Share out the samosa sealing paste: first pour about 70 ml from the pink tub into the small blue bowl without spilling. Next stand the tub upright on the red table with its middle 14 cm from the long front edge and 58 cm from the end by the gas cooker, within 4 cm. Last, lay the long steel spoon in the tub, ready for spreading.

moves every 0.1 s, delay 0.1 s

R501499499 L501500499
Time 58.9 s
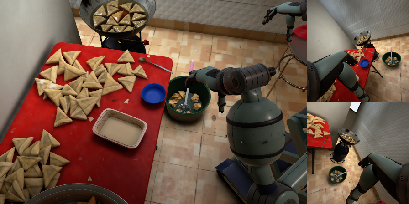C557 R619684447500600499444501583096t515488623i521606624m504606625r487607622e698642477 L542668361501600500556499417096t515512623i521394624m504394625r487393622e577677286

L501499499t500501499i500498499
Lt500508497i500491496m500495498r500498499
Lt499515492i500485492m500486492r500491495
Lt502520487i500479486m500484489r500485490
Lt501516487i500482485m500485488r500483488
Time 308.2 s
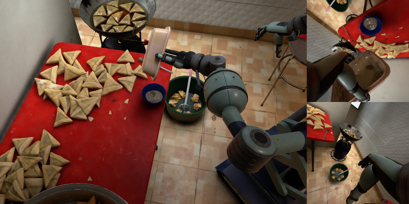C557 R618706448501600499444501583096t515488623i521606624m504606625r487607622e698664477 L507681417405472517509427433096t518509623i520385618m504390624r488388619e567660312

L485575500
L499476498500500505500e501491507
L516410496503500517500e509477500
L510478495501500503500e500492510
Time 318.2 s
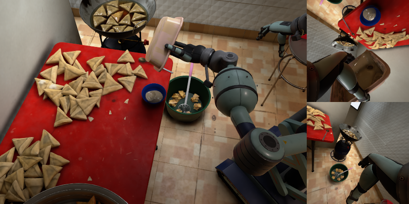C557 R620705447500600499444500583096t515488623i521606624m504606625r487607622e698663477 L511677416408465516515428432096t517509623i520385618m504390624r488388619e567661312

R497502501 L501477498500500505500e501493506
L517406495503500518500
L510470494501500505500
L490574499498500486500
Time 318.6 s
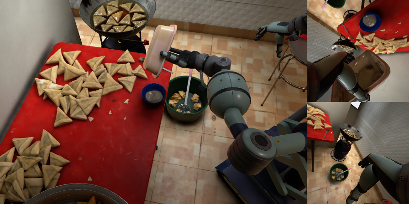C557 R619706447500600499444501583096t515488623i521606624m504606625r487607622e698664477 L510678416408465517515428432096t518509623i520385618m504390624r488388619e567662311

L484576501
L501476498500500505500e501491507
L517405495503500518500
L510469494501500505500
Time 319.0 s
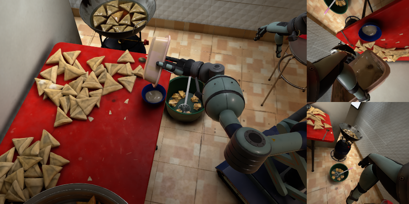C557 R618707448501600499444502583096t515488623i521606624m504606625r487607622e698664477 L507691417405473517509426433096t518509623i520385617m504390624r488388619e566664313

L490575499498500485500
L484576500498499486500
L501476498500500506500e501491507
L517406495503500518500e509476499
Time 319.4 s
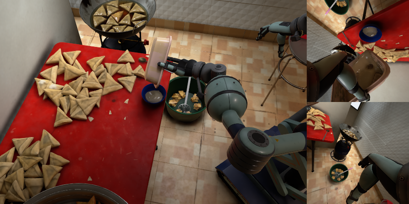C557 R618706447501600499444501583096t515488623i521606624m504606625r487607622e699664477 L506698416404478517506426433096t518509623i520385617m504390624r488388619e565665314

L511470494501500505500e501489508
L490574499498500485500e489509523
L484576501
L501476498500500505500
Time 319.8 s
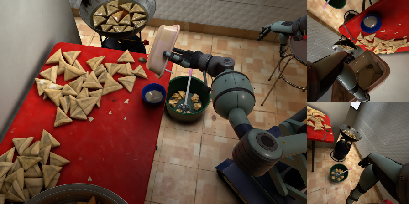C557 R620705447500600500444500583096t515488623i521606624m504606625r487607622e699664477 L509690416405473517509427433096t517509623i520385618m504390624r488388619e565664313

L517406495503500518500
L510469494501500505500e501489509
L490574499498500485500e488512524
L484576500497499486500
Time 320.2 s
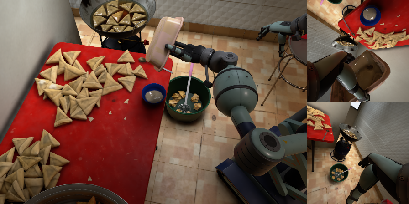C557 R620705447500600499444500583096t515488623i521606624m504606625r487607622e698663477 L512677416408465517514428432096t517509623i520385618m504390624r488388619e567661312

L501475498501500506500
L517405495503500518500
L510469494501500505500
L490575499498500485500e489509522
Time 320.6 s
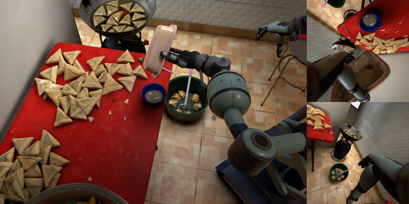C557 R619706447500600499444501583096t515488623i521606624m504606625r487607622e698664477 L510678416408465517515428432096t518509623i520385618m504390624r488388619e567662311

L484577500497499486500e489511520
L501476498500500505500e501491507
L517405495503500518500e509475500
L510469494502500505500e501488509
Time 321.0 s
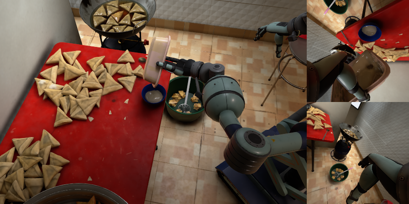C557 R617707448501600499444502583096t515488623i521606624m504606625r487607622e698664477 L507691417405473517509426433096t518509623i520385617m504390624r488388619e566664313

L490574499498500486500e489509523
L484576501
L501476498500500505500
L517406495503500518500
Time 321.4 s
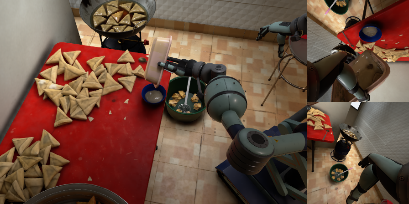C557 R618706447501600499444501583096t515488623i521606624m504606625r487607622e699664477 L506698416404478517506425434096t518509623i520385617m504390624r488388619e565666314

L511470494501500505500
L490575499498500485500e489509523
L479605501497499480500e485517527
L489557500
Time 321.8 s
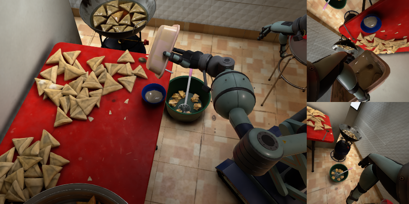C557 R620705447500600500444500583096t515488623i521606624m504606625r487607622e699664477 L509690416405473517508427433096t518509623i520385618m504390624r488388619e566664313

L502511498
L505495496500500500500
L501498496
hold
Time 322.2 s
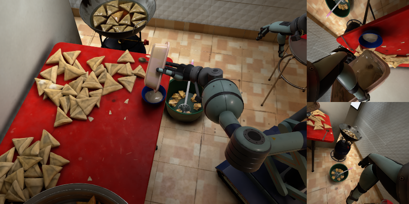C557 R620705447500600499444501583096t515488623i521606624m504606625r487607622e698663477 L507705416403482517502425434096t518509623i520385618m504390624r488388619e564667316

hold
hold
hold
hold
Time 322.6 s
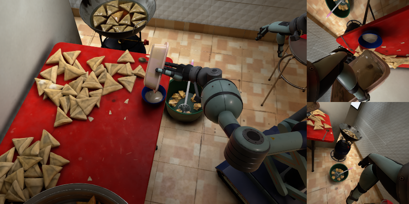C557 R619706447500600499444501583096t515488623i521606624m504606625r487607622e698664477 L506705416403482517502425434096t518509623i520385618m504390624r488388619e564667316

hold
hold
hold
hold
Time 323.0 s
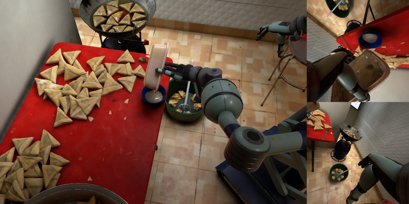C557 R619706447500600499444501583096t515488623i521606624m504606625r487607622e698663477 L506705416403483517502425434096t518509623i520385618m504390624r488388619e564667316

hold
hold
hold
hold
